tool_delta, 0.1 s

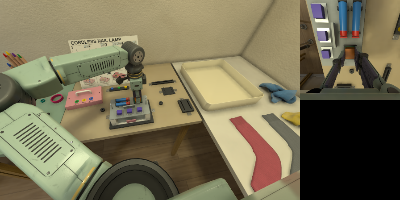R -66 451 418, 0 100 1, -18 -1 98, 25. Base. Camera 548, 0 75 66, 100 0 0

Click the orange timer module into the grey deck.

R501499512502500500477 B500500500
